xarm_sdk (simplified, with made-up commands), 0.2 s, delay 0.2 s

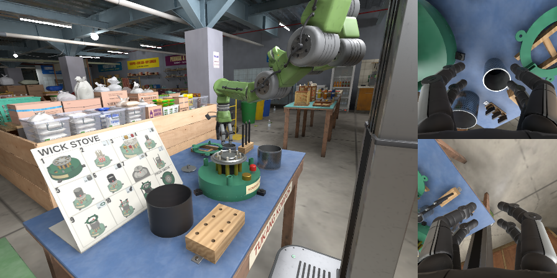R 382 -475 1058, 0 1 -100, -57 -82 0, 37, tips 18 -27 147, 18 26 147, -18 27 146, -18 -27 147. L 508 -38 889, 0 1 -100, 67 -74 -1, 81, tips 18 49 147, 18 -48 147, -18 -48 147, -18 48 147. Base. Camera 49 854 1186, 50 -82 -28, -86 -51 -4
right.set_servo_cartesian([381.5, -474.7, 1058.5, -179.8, 0.2, -34.6])
right.set_gripper_position(252)
right.move_thumb(18.2, -26.9, 146.7)
right.move_index(18.4, 26.5, 146.8)
right.move_middle(-18.4, 26.7, 146.5)
right.move_ring(-18.4, -26.7, 146.5)
left.set_servo_cartesian([508.1, -38.0, 889.4, -179.7, -0.1, 41.9])
left.set_gripper_position(548)
left.move_thumb(18.4, 48.9, 146.5)
left.move_index(18.4, -48.4, 147.0)
left.move_middle(-18.4, -48.4, 147.0)
left.move_ring(-18.4, 48.4, 147.0)
base.move(0.0, 0.0, 0.0)

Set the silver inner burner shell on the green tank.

right.set_servo_cartesian([381.5, -474.7, 1058.4, -179.8, 0.2, -34.6])
right.set_gripper_position(249)
right.move_index(18.4, 26.6, 146.7)
right.move_middle(-18.4, 26.8, 146.4)
right.move_ring(-18.4, -26.8, 146.5)
left.set_servo_cartesian([498.9, -71.8, 878.6, -180.0, 0.0, 41.9])
left.set_gripper_position(549)
left.move_thumb(18.4, 49.0, 146.5)
left.move_index(18.4, -48.7, 147.0)
left.move_middle(-18.4, -48.7, 147.0)
left.move_ring(-18.4, 48.7, 147.0)
base.move(0.1, 0.2, 0.0)
